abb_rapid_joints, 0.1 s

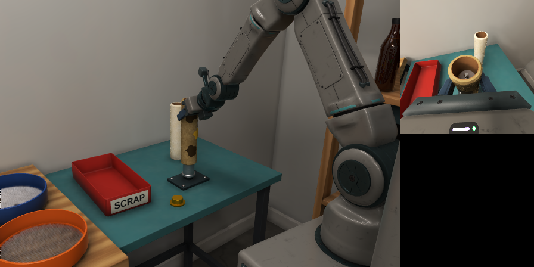R joints 1 30 1 112 2 -16 -2, 706 0 237, 81 0 -59, -1 -100 -1, 53. Torso joints 512. Camera -272 608 603, 78 -52 -35, -55 -84 3
MoveAbsJ [0.8,29.8,1.1,112.4,2.2,-16.0,-1.9], vmax, fine, tool0;
g_MoveTo 53.0;
Set_torso [511.7];

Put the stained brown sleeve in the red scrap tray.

MoveAbsJ [0.1,24.1,0.3,110.3,2.8,-8.2,-2.2], vmax, fine, tool0;
g_MoveTo 49.1;
